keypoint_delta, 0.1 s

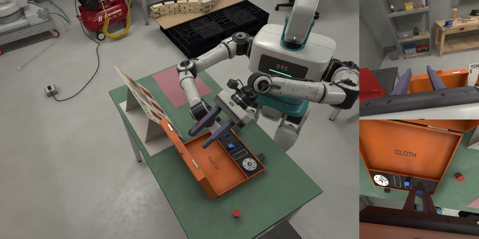R 139 991 717, 39 90 21, -50 2 87, 19. L 30 706 498, -74 53 -41, -48 1 87, 52. Base. Camera 1087, -4 77 64, 100 5 0

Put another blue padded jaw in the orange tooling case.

R534509460504491526524490492 L500500501500499499500499499
